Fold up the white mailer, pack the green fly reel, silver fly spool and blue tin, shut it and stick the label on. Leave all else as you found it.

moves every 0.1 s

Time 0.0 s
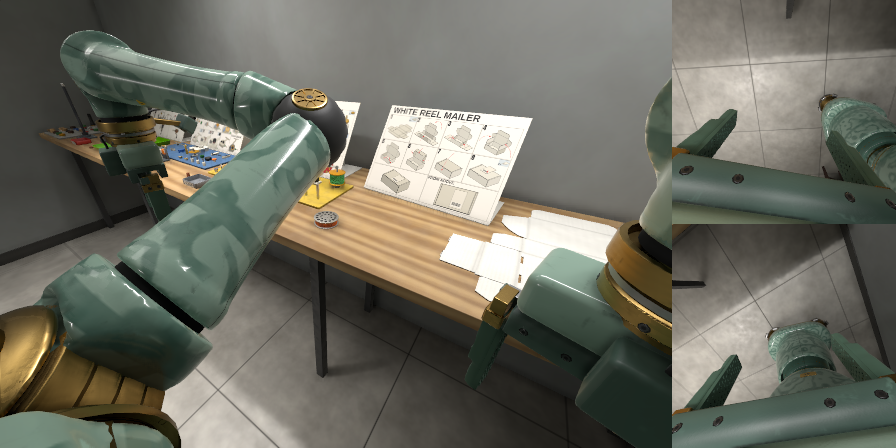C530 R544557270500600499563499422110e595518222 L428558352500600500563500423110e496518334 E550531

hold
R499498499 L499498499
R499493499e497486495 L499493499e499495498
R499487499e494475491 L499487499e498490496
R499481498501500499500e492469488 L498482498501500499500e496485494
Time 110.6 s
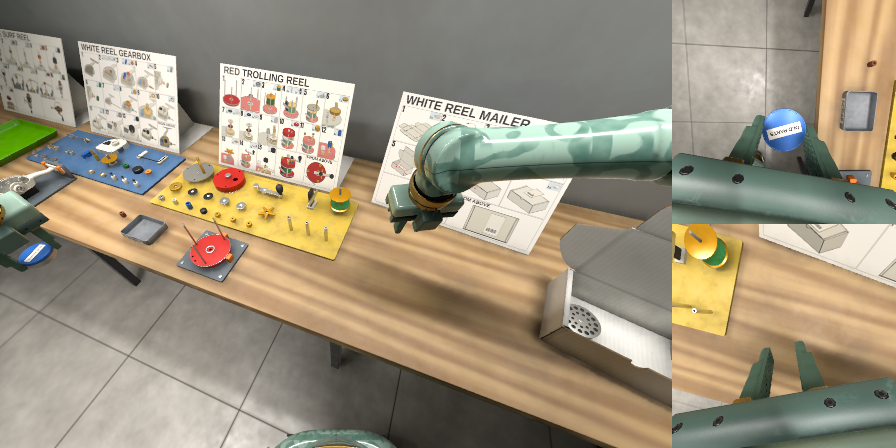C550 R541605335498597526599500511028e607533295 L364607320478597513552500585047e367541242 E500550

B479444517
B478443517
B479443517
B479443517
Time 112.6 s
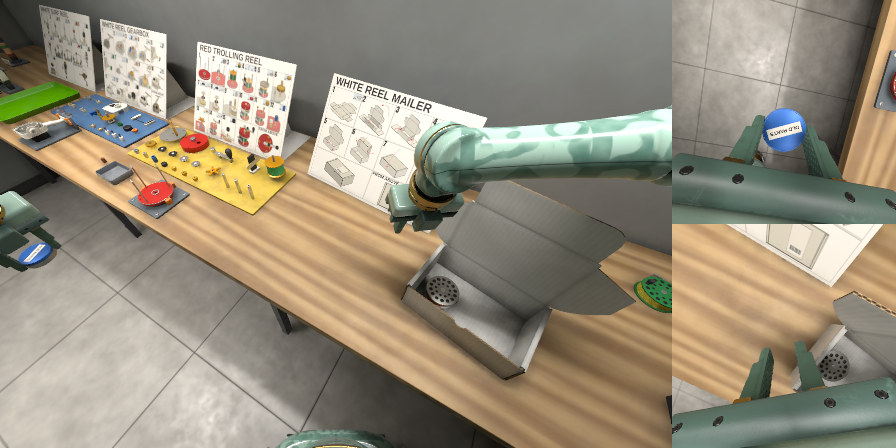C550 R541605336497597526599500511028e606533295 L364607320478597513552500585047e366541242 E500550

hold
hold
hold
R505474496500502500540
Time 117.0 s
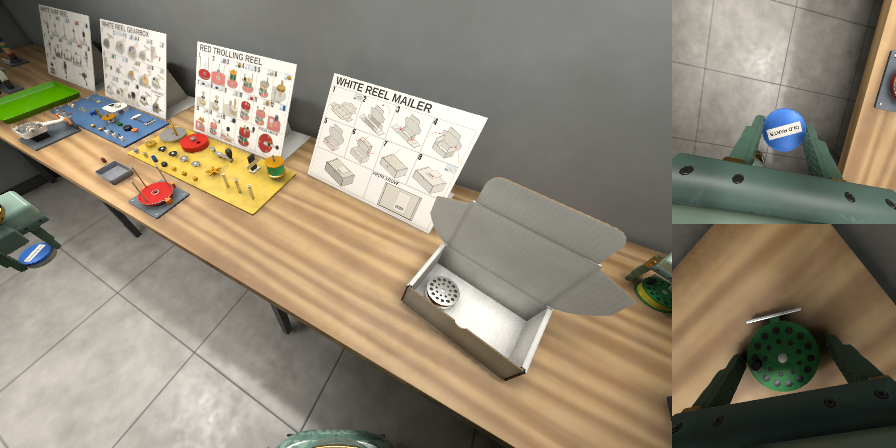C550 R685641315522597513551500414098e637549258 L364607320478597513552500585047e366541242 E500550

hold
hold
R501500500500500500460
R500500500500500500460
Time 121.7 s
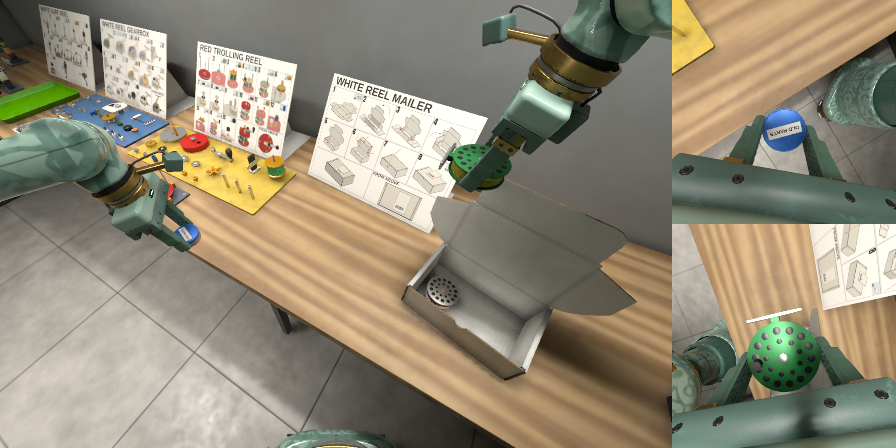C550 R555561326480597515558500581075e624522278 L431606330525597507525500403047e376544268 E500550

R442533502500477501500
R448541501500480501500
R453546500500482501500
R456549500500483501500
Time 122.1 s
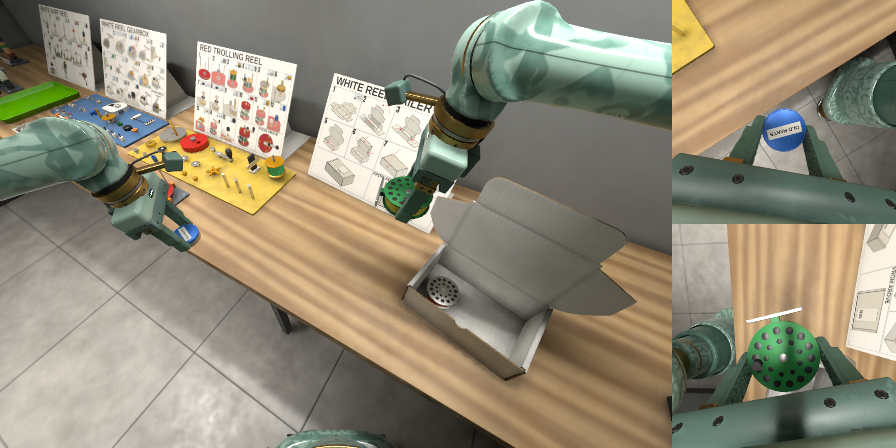C550 R531580328476597507529500596075e611530292 L431606330525597507525500403047e375544268 E500550

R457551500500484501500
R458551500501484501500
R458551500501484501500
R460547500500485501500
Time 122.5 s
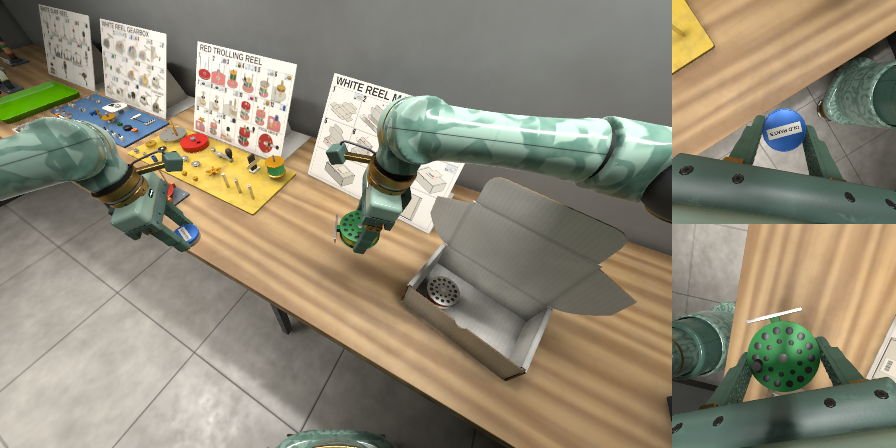C550 R514602328475597501506500600075e596544300 L431606330525597507526500403047e376544268 E500550

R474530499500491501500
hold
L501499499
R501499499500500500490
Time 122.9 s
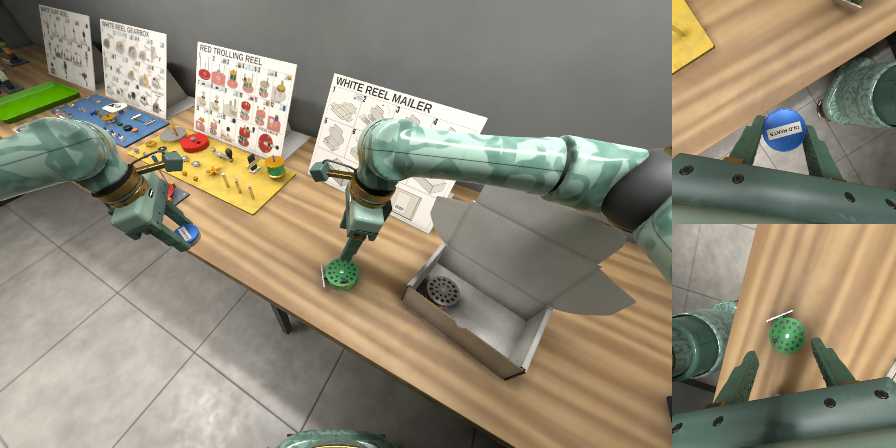C550 R509607329474597500501500600065e590550302 L431606330525597507526500403047e375544268 E500550

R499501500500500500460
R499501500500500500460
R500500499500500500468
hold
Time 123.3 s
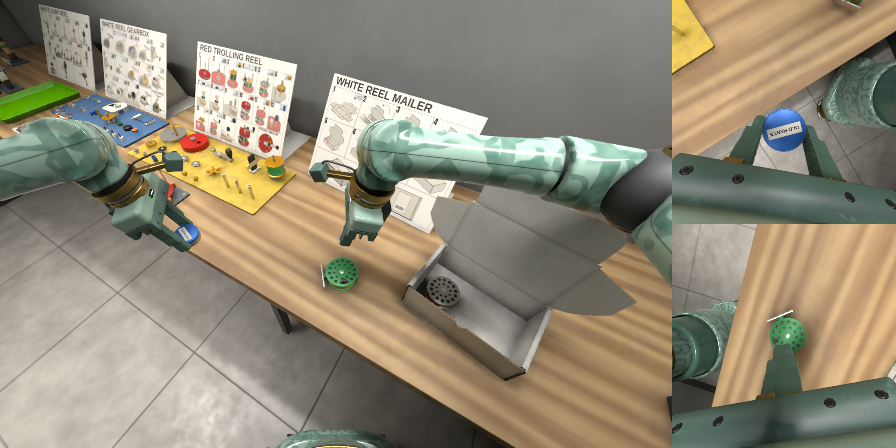C550 R509607329474597500501500600000e590550302 L431606330525597507526500403047e376545268 E500550

R500500499500500500540
R502511501500500500540
R504527502500499500540
R505538502500499501540
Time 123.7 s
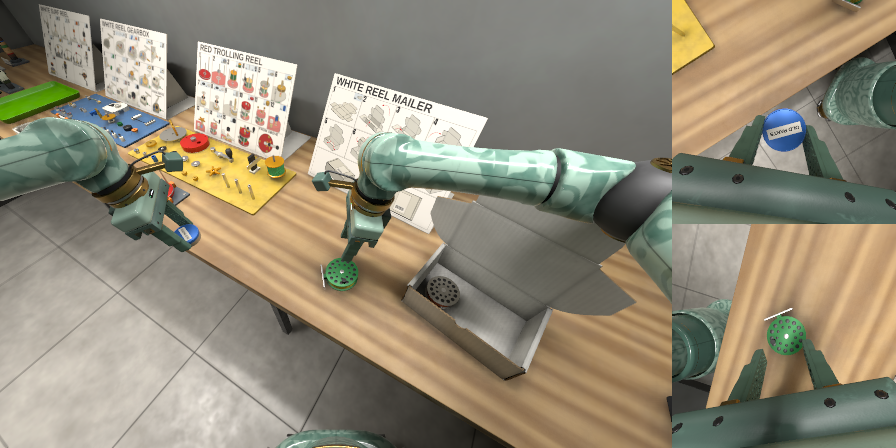C550 R510614329474597500500500600058e590553302 L431606330525597507526500403047e376544268 E500550

R505539502500499501540
R504528501501499500524
R502512500
hold
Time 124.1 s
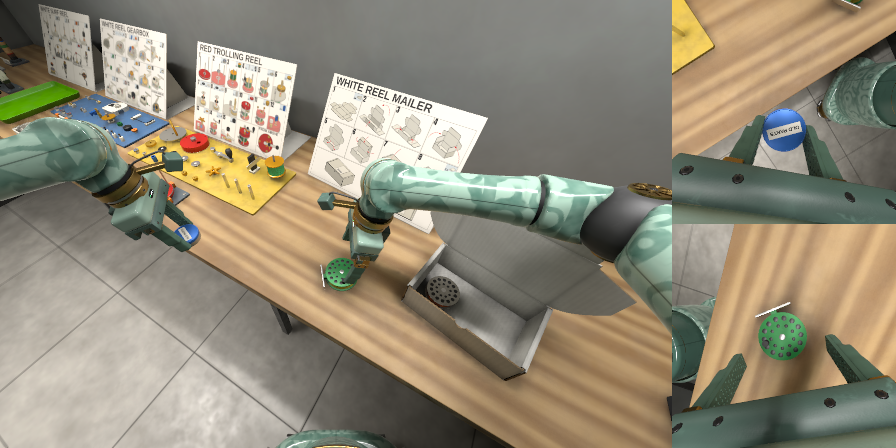C550 R512624330474597500499500600098e591561300 L431606330525597507526500403047e376544268 E500550

R500499500
R500500500
R496513500
R491533499
R489541499
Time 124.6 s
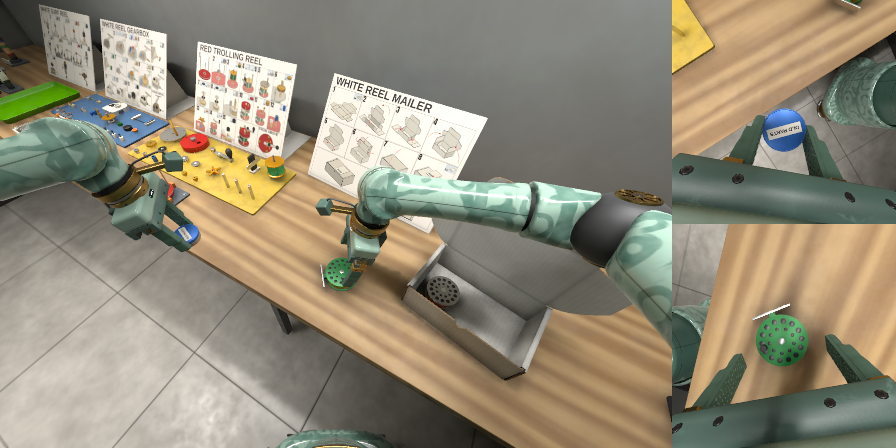C550 R511628330474597500499500600098e588564299 L431606330525597507526500403047e376545268 E500550

R490536499
R494522499
R498509499
hold
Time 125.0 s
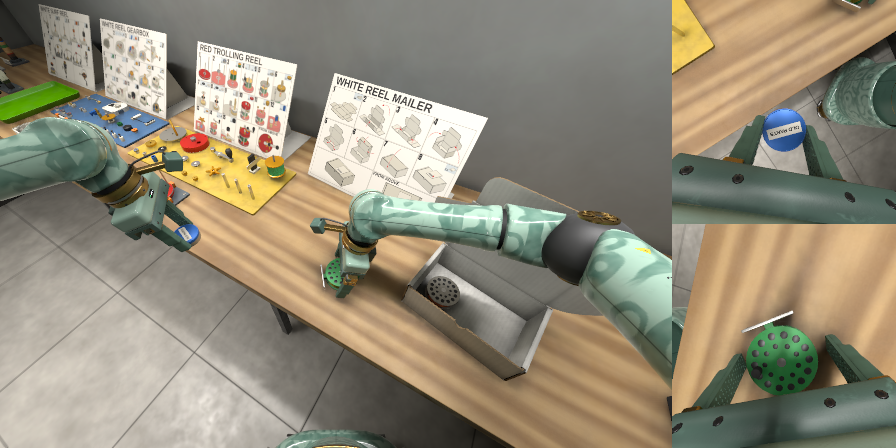C550 R507641330474597500499500600098e584571298 L431606330525597507525500403047e376544268 E500550

R500500500
R500500500500501500460
R500499500500500500460
R500499500500500500460
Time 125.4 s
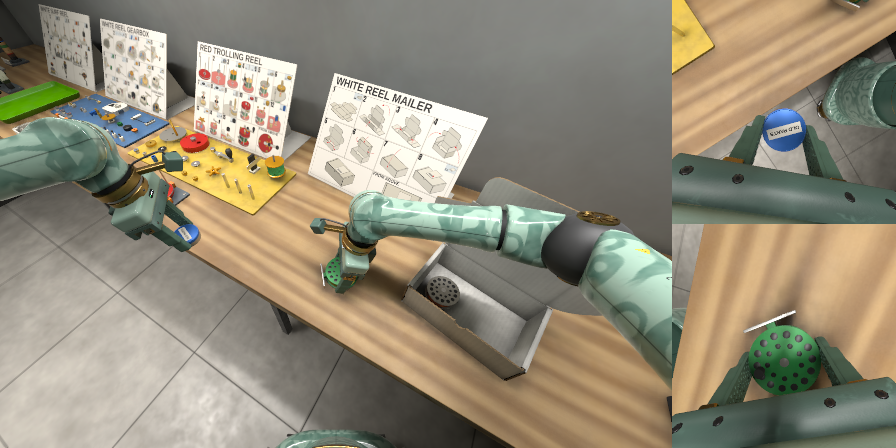C550 R507641330474597500499500600074e584571298 L431606330525597507526500403047e376544268 E500550

R500499500500500500490
R500499500500500500490
R500499500500500500490
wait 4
R500480499
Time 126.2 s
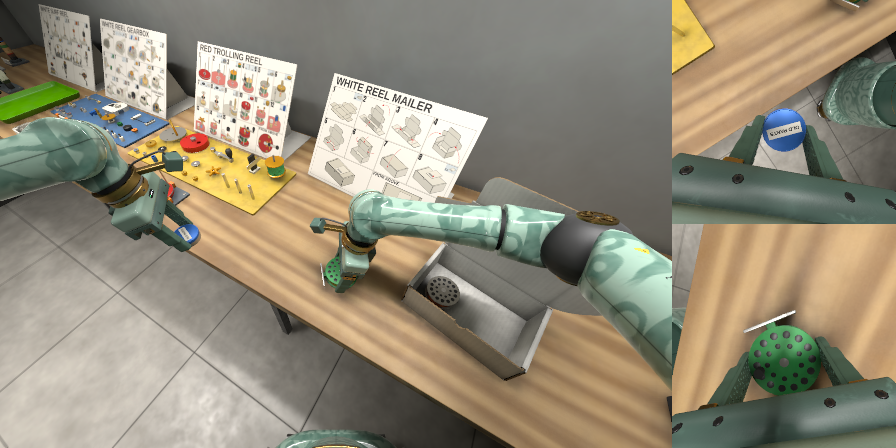C550 R507641330474597500499500600075e583571298 L431606330525597507526500403047e376544268 E500550

R501461499e508475508
R502451499
R503451498
R504451497500501500500
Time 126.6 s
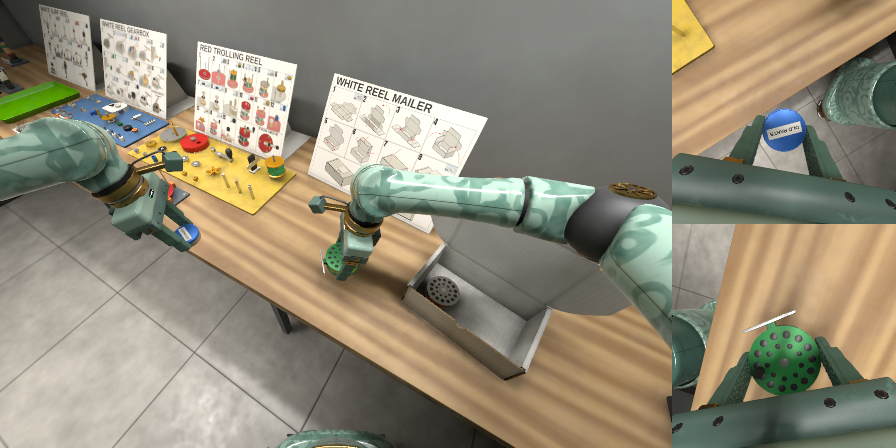C550 R508624330474597500499500600075e587560301 L431606330525597507526500403047e376545268 E500550

R506455496
R504471497
R502488498
R500498499
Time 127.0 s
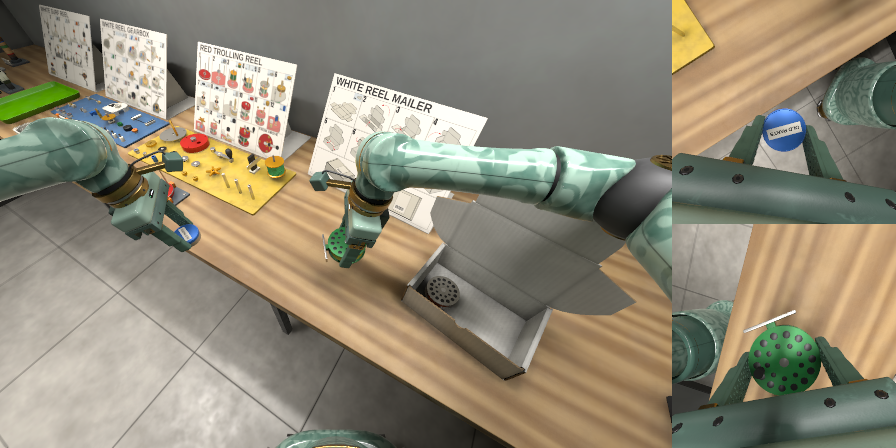C550 R509611329474597501500499600075e590553302 L431606330525597507526500403047e375545268 E500550

hold
hold
B500501494
B499503483
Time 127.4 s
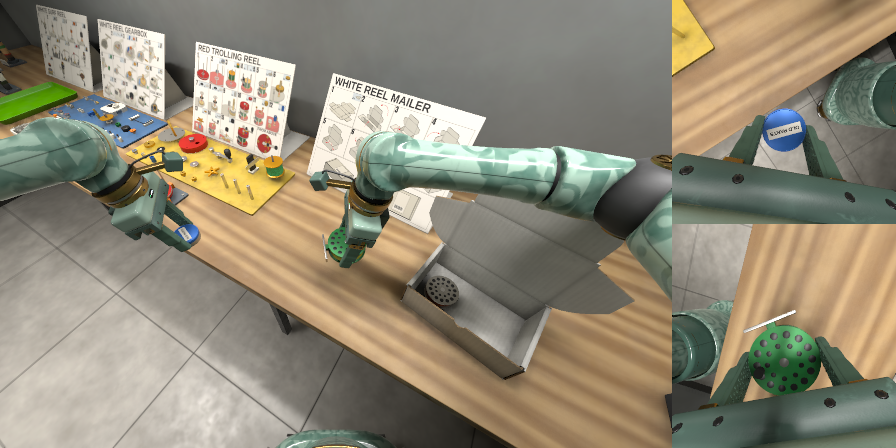C550 R509611329474597500500500600075e590553303 L431606330525597507526500403047e375545267 E500550

B498505471
B497507459
B497509449
B496511439
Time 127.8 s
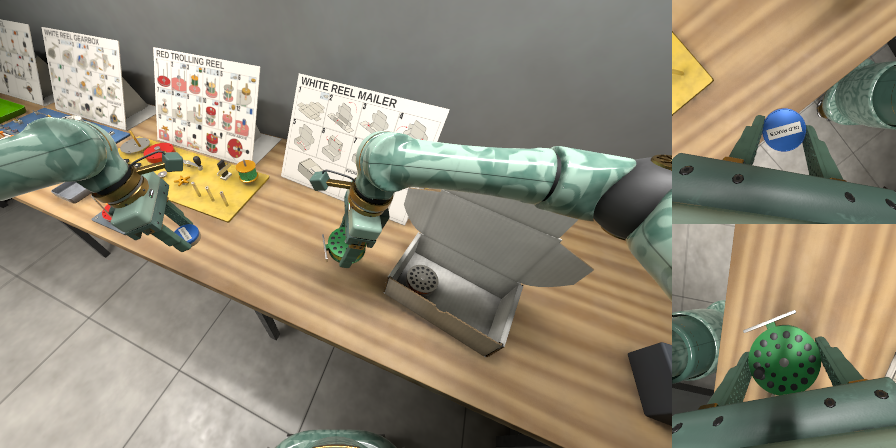C550 R509611329474597500500500600075e589553304 L431606330525597507526500403047e375545265 E500550

B496513432
B495514426
B495514422
B495514419
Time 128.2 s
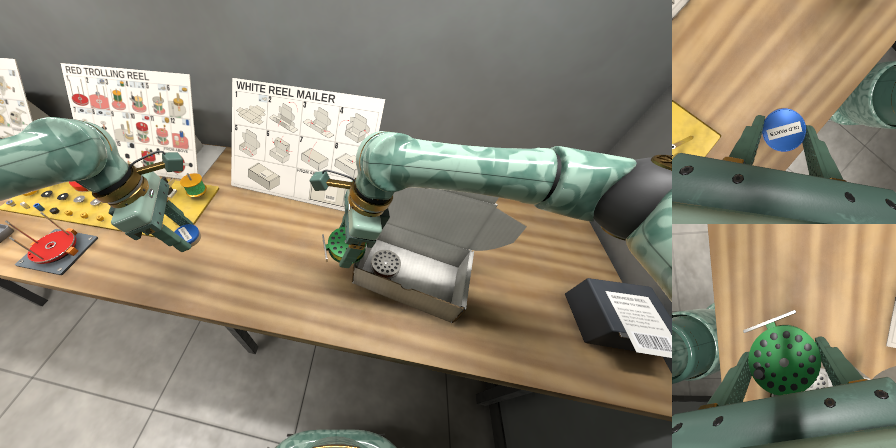C550 R509611329474597500500500600075e588553305 L431606330525597506525500403047e375545265 E500550

B496514419
B496514421
B496514426
B496513431
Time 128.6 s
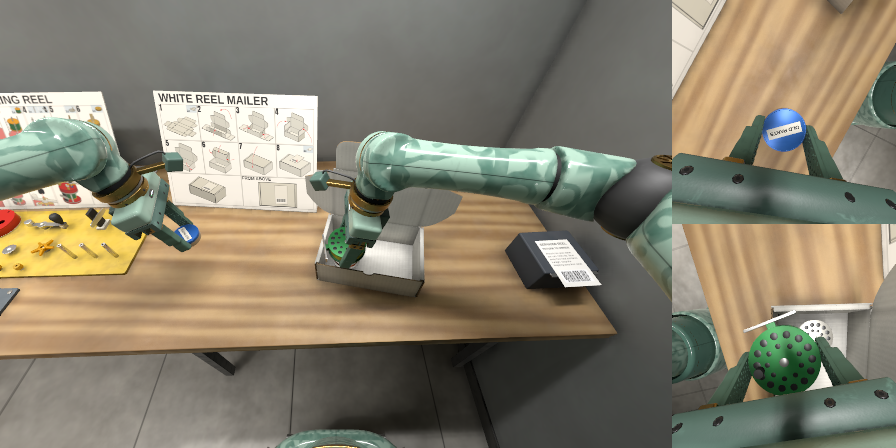C550 R509611329474597500500500600075e588553304 L431606330525597506525500403047e375544265 E500550

B496511438
B496509448
B497507458
B498505469
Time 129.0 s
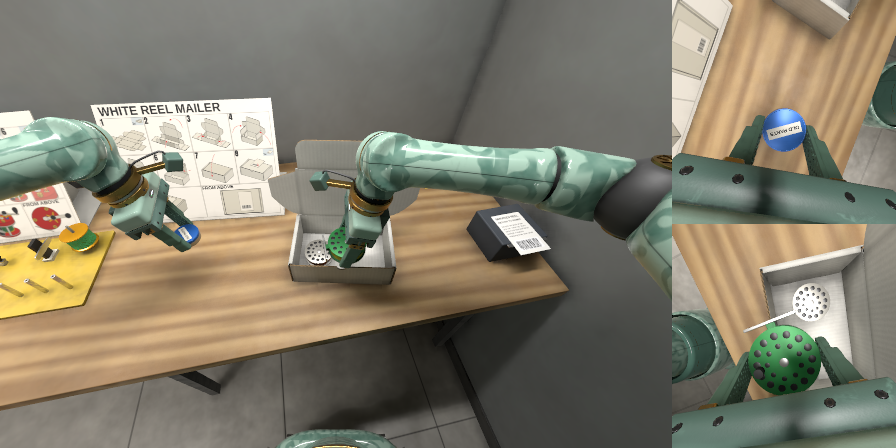C550 R509611329474597500500500600075e589553303 L431606330525597507525500403047e375545267 E500550

B499503482
hold
hold
hold
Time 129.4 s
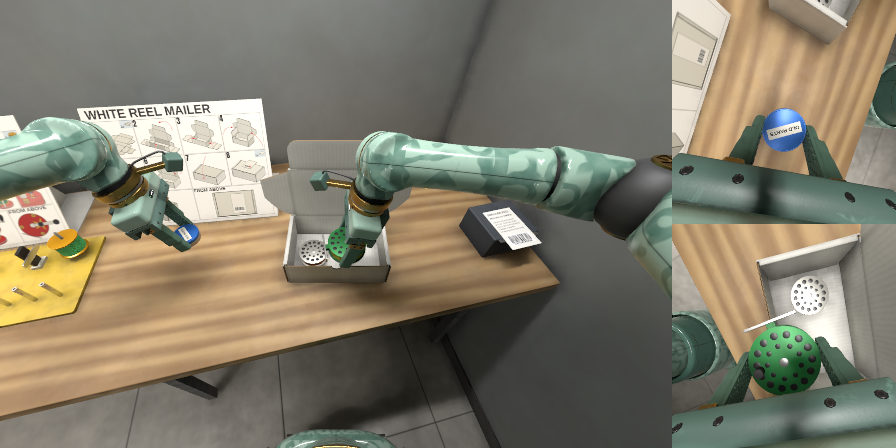C550 R509611329474597500500500600075e590553302 L431606330525597507526500403047e376544268 E500550

hold
R509505514
R518511529
R524515536
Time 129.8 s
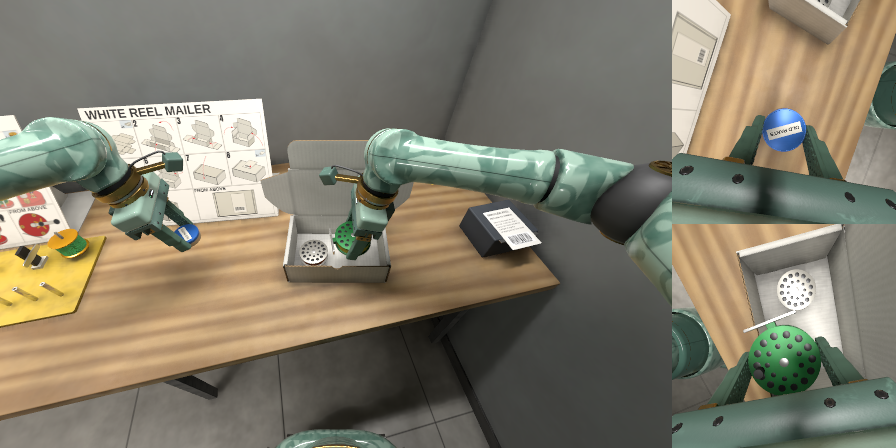C550 R514614336474597500500500600075e591554301 L431606330525597507526500403047e376544268 E500550

R522514534500501500500
R514508521
hold
hold
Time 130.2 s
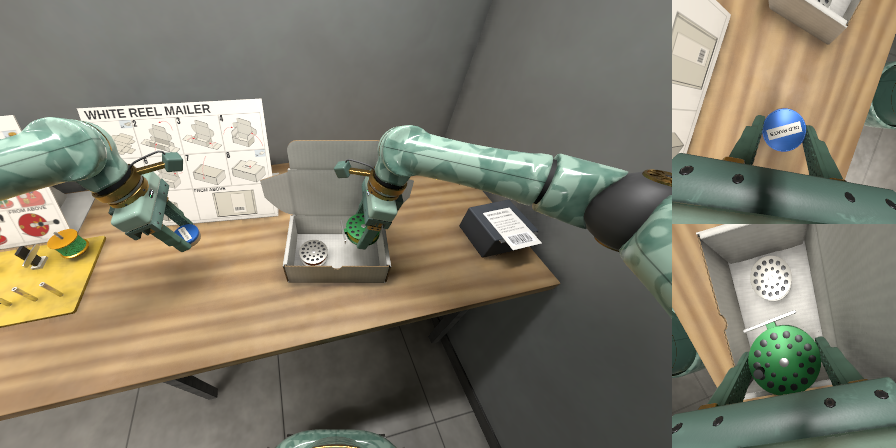C550 R519618344474597500501500600075e591557301 L431606330525597507526500403047e376544268 E500550

hold
R500499500
R500502500
R500517499
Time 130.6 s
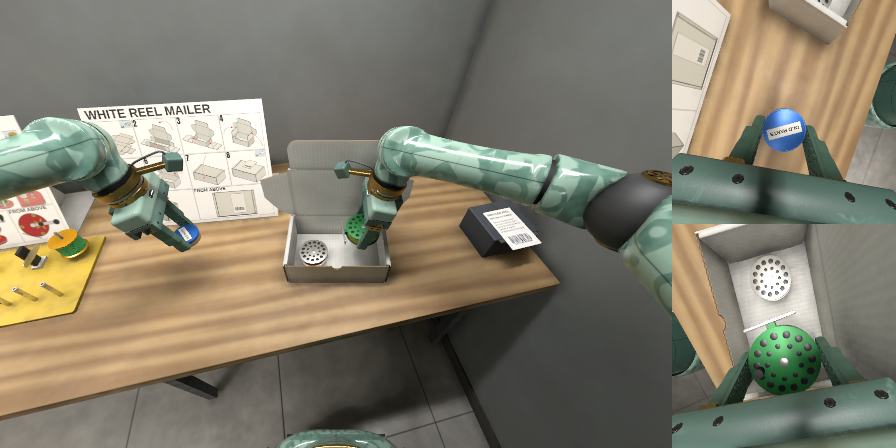C550 R519619344474597500501500600075e590557301 L431606330525597507526500403047e376544268 E500550

R500534498
R500543498
R500542498
R499533499
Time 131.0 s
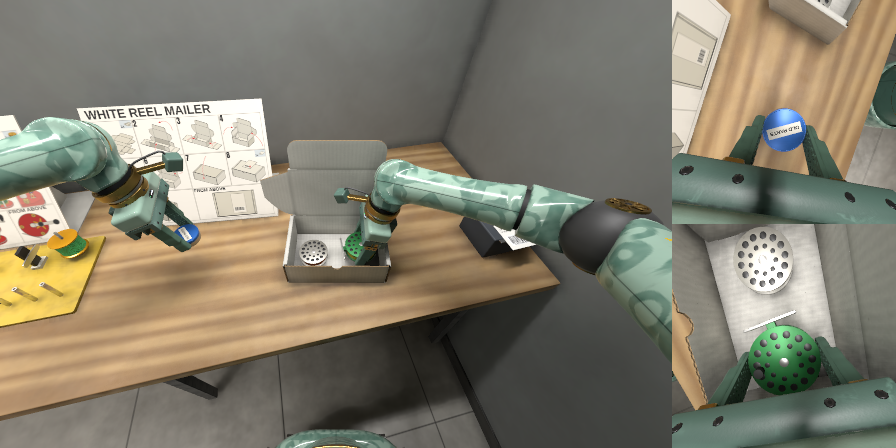C550 R519636343474597500501500600075e588566299 L431606330525597507526500403047e376544268 E500550

R500522499
R500510499
R500503499
hold
hold
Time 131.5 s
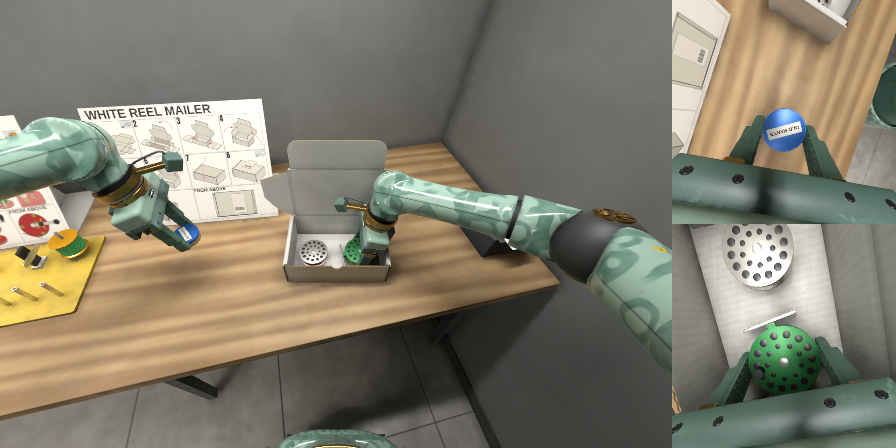C550 R519640344474597501501499600075e586569298 L431606330525597507526500403047e376544268 E500550

R500500499499500500514 L525496505500503500500
L550492510500506500500
R501499500 L564492513500508500500
R501494501 L564495512500508500500
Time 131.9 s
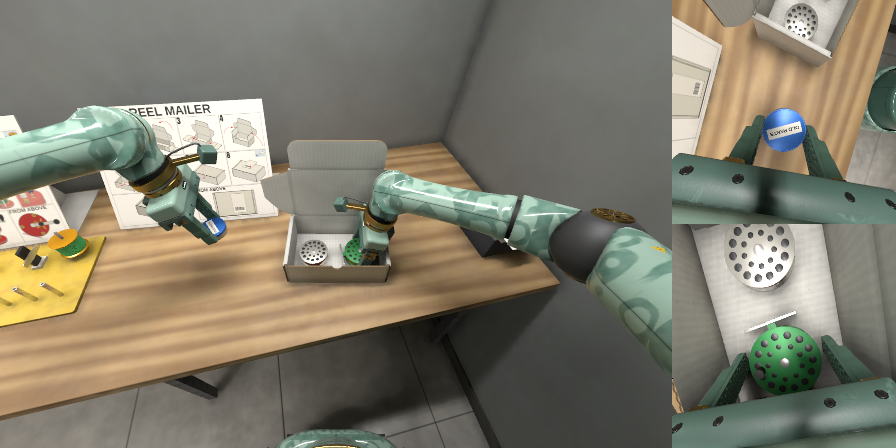C550 R519640343474597500501500600089e586569298 L447604333525597505519500402047e383545279 E500550

R500475500 L563499512500508500500
R500454500 L562502512501508500500
R501443500 L561509512501508499500
R501445500 L558518511501507499500e546510528
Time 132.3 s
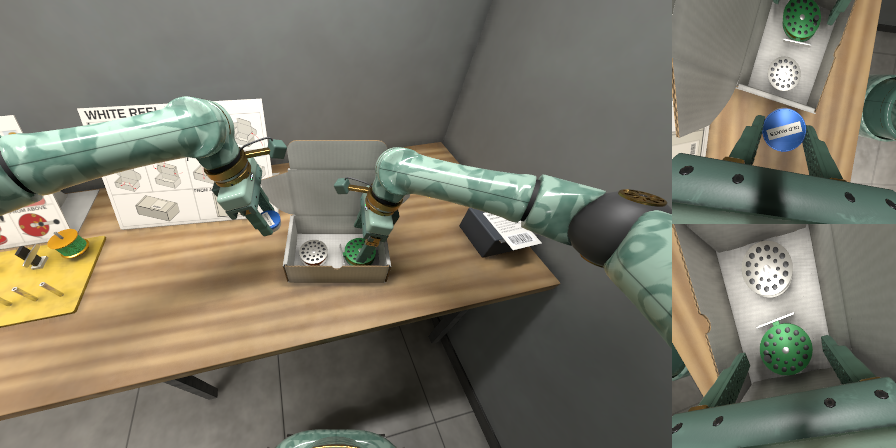C550 R519625344474597500501500600089e589561300 L473605339525597501507500400047e401547295 E500550

R500465499 L552530510501506499500
R500486500 L544536509501505500500
L526526505500503500500
L509510502
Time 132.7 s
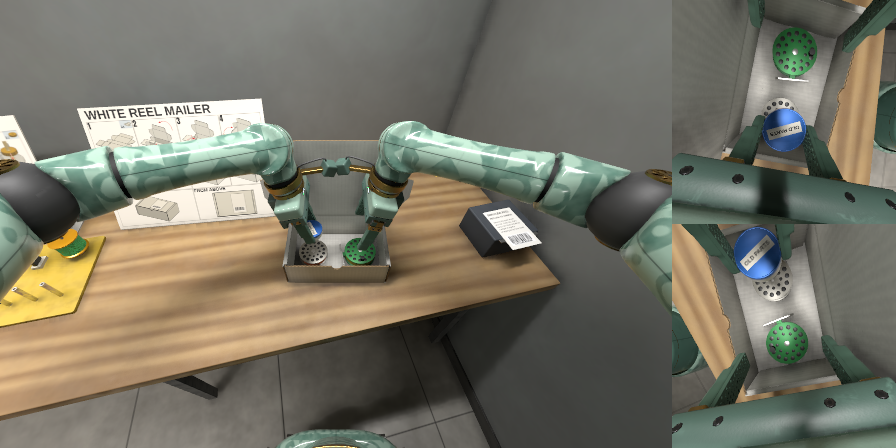C550 R519616343474597500501501600089e590556301 L491617342525597499499499400047e418554302 E500550

L500501500501500499500
hold
R500499499 L499500499
hold
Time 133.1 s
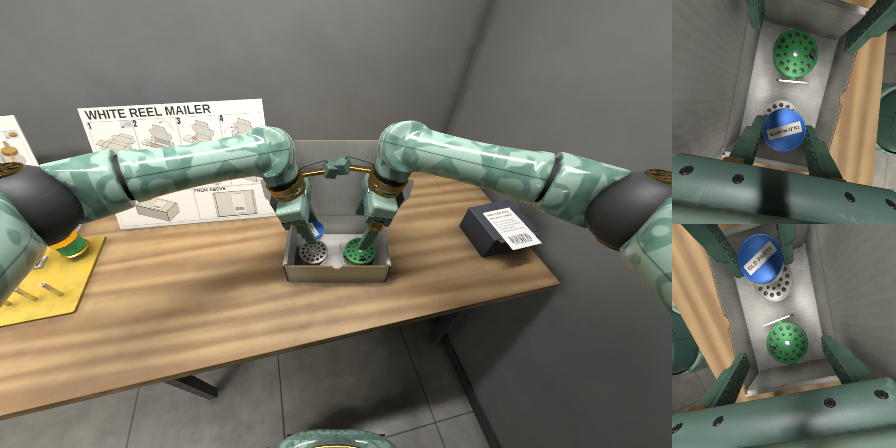C550 R519616343474597500501501600089e591556301 L491618342526597500499500400047e418555302 E500550

L499503499
L500521500
L501541501
L500544500
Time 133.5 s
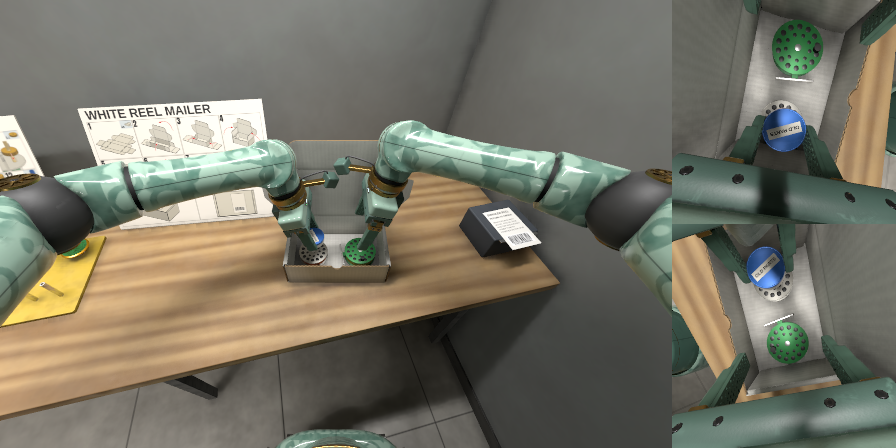C550 R519616343474597500501501600089e591556301 L491627343526597499499500400047e420560301 E500550

L500533500
L499517499
L500505499
hold
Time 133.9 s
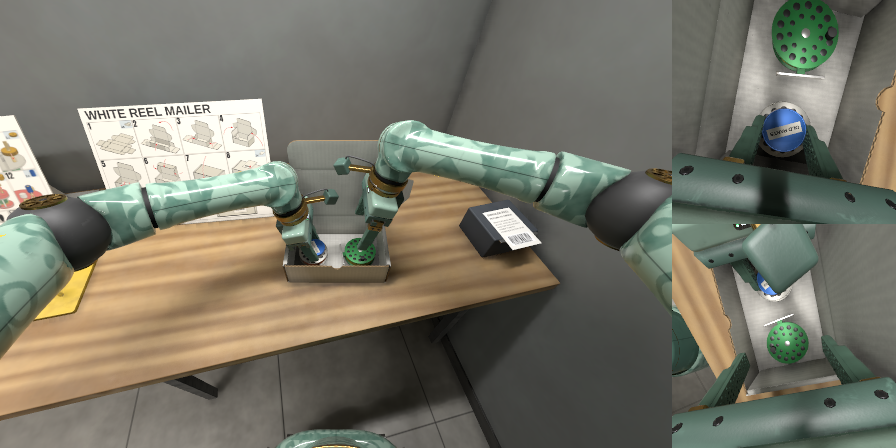C550 R519616343474597500501500600089e591556301 L491635343526597500499500400047e421565300 E500550

hold
R504474492501500499462e510481500 L500501499500501500512
R509449484e518465500
R512435479500500498500 L500498499
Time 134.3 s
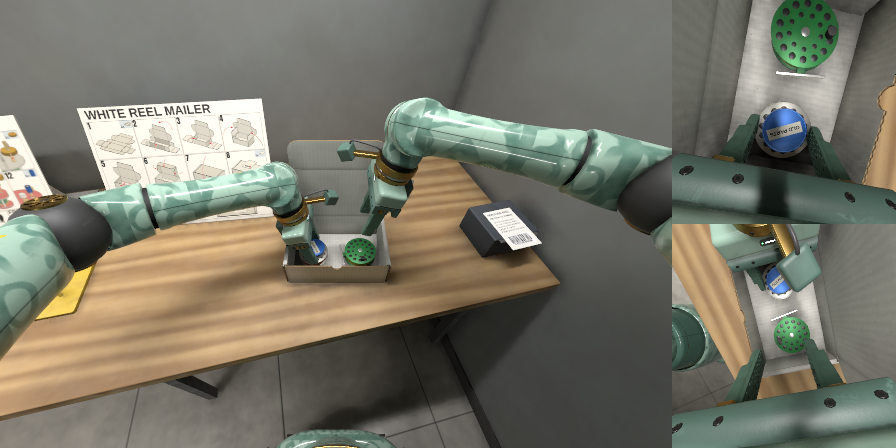C550 R521602339475597501501499600051e595549301 L491635342526597499498500400059e421565300 E500550

R513436479499500497500 L500493500
R515436483499499496500 L500471501
R520441490499499494500 L499449500
R531458510498500490500 L499436500
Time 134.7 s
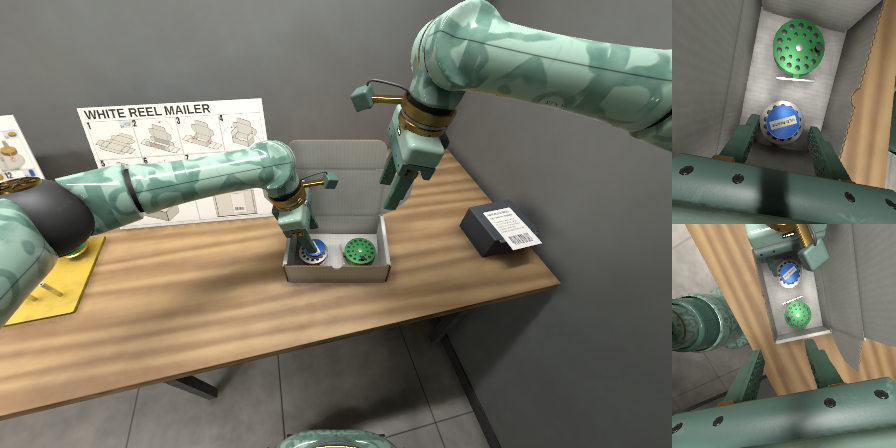C550 R527580334480598500501500600051e600532298 L491624343526597500499500400059e419559301 E500550

R538480531498500486500 L498435500500500501500e494459506
R530504548498500487500 L497436503499500502500
R517521554499500490500 L497435504
R507534549500500493500 L497435503499500501500
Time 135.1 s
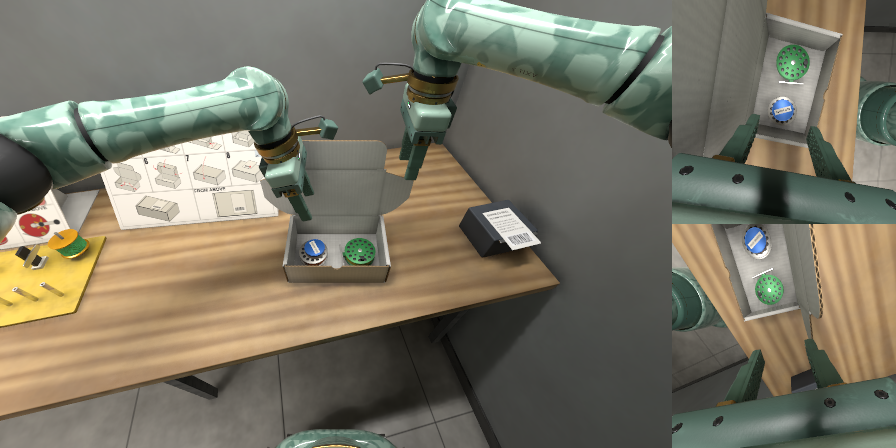C550 R539579351496600497501503600051e592529302 L490598344524597500499500400059e417543303 E500550

R502538539500500496500 L496434503500500502500
R500537522 L496434503
R500532509 L494437505499500503500
R500520502 L485444513499500506500
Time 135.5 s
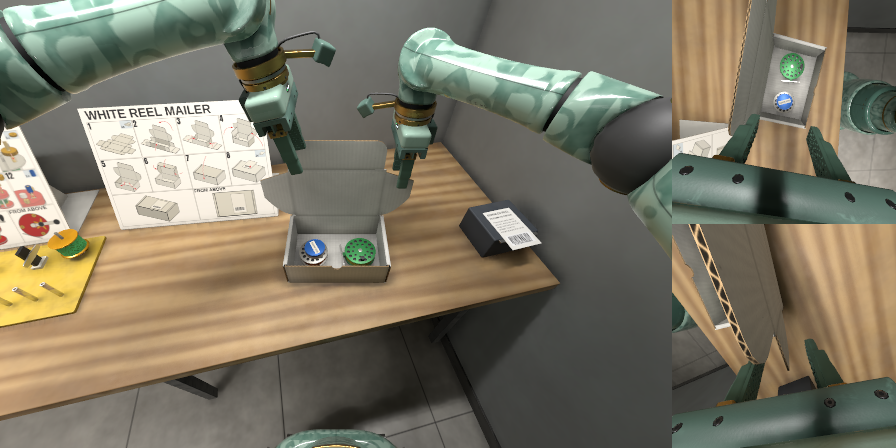C550 R539594362499600497501503600051e582538305 L488571346522598500499500400059e419527303 E500550

L476456522499500509500
R500503499501500499500 L469487529499500512500
L467519532499500513500
L474545525499500510500
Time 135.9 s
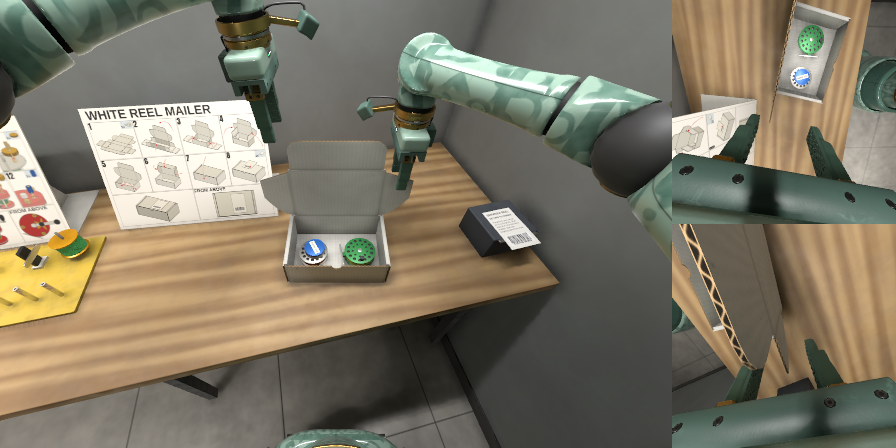C550 R539595362499600498501502600051e583539305 L475566358505600498499498400059e426521304 E500550

L484558515500500506500
L491559508501500504500
L495553504
L497544501500500501500
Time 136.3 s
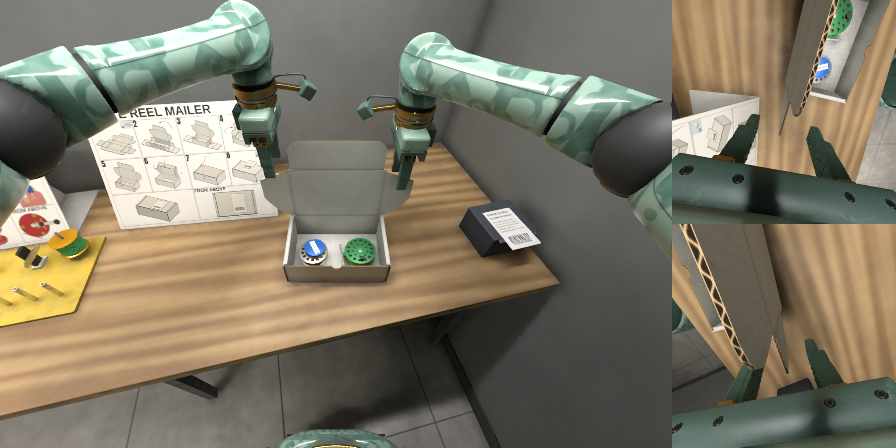C550 R539595362499600498501502600051e583539305 L471589361500600498499498400059e426534306 E500550

L499534500e499515500
L500519500e500507500
hold
hold
hold
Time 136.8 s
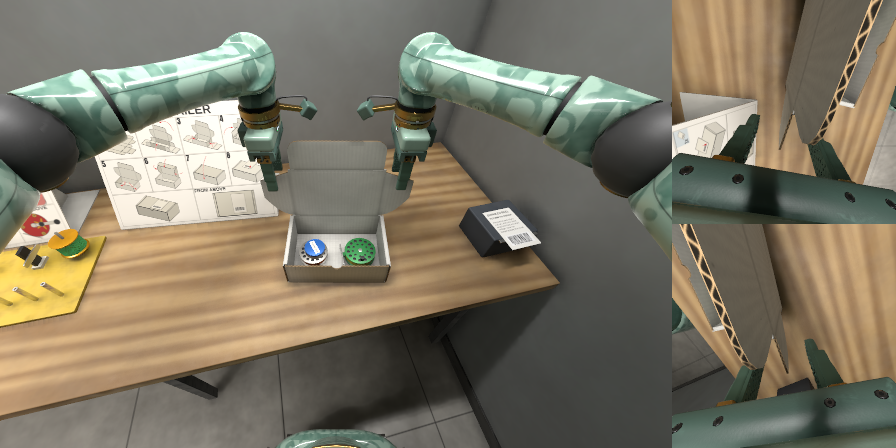C550 R539595362499600498501502600051e583539306 L471595362501600498499498400059e426538306 E500550

R500503500499500499460 L500501499500500501460
R500503500500500499460 L500501499500500501460
R501503499500500498460 L500501499500500501461
R501502499499500498481
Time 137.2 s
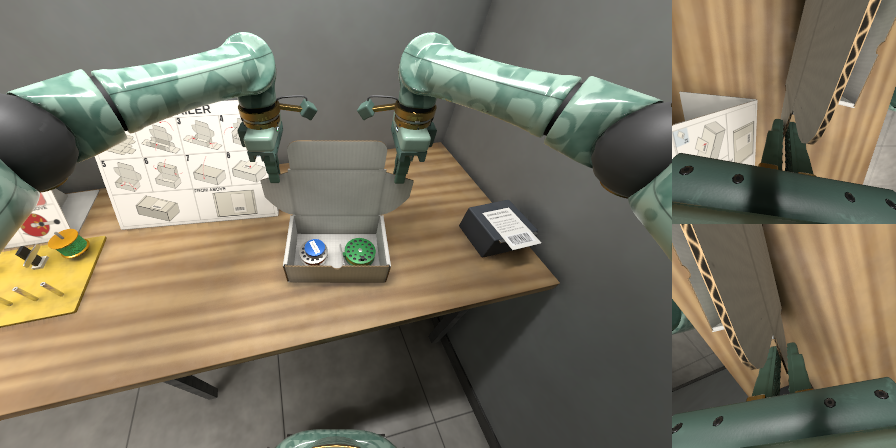C550 R539595362498600498501502600010e583539305 L471595361500600498499498400006e426538306 E500550

L500501500
hold
hold
hold
R500503500501502499500 L500501499500499501500
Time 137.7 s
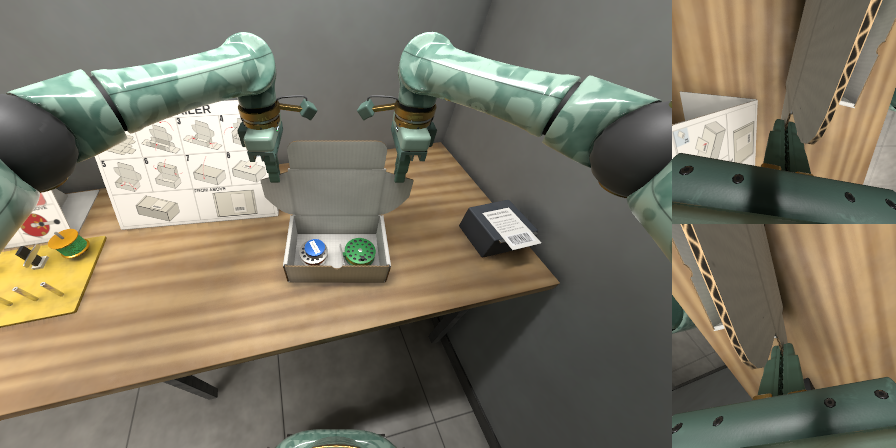C550 R539595362499600497501503600002e583539306 L471595361500600498499498400002e426538306 E500550

R500503497501510498500 L500501497500491501500
R500503494501519498500 L501501494500481501500
R499503491502527498500 L502501490502473501500
R498503488504532498500 L503501487503468500500
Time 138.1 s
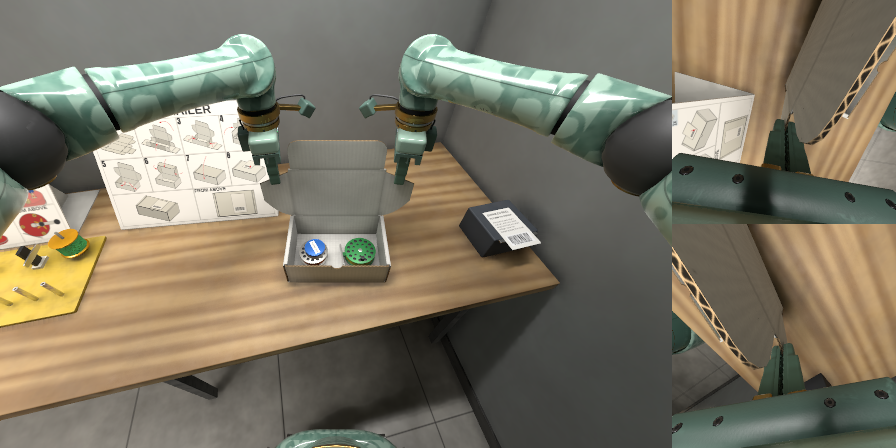C550 R539595360499600500524501597002e586538305 L471595359500600500523500403002e424536306 E500550

R496503486504534499500 L504502486504466500500
R495504486504535500500 L505502486504466499500
R494504488504535501500 L506503487503466498500
R493504488504534501500 L507503488503466497500
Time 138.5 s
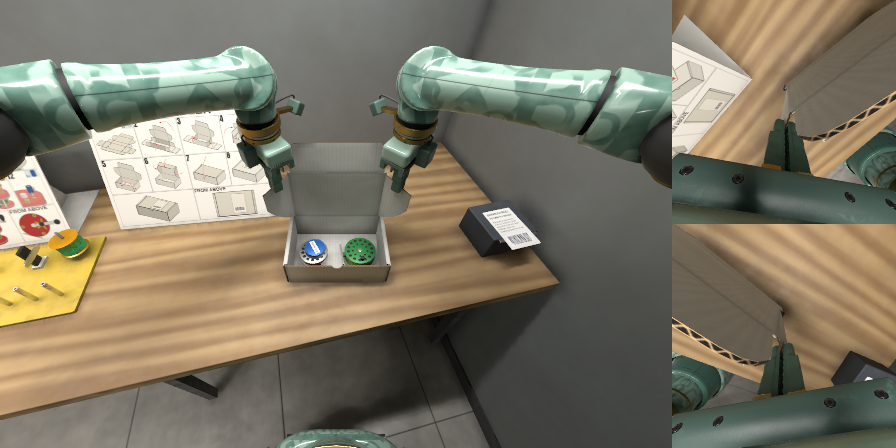C550 R537595354499600507567495574002e591534303 L473596354500600507566505425002e419532304 E500550

R492505489504534503500 L508503488504466497500
R491506488506534504500e503488498 L508504488506466496500
R491507488508533505500 L509506487508468495500e496488497
R491508487510531506500 L509507486510470494500
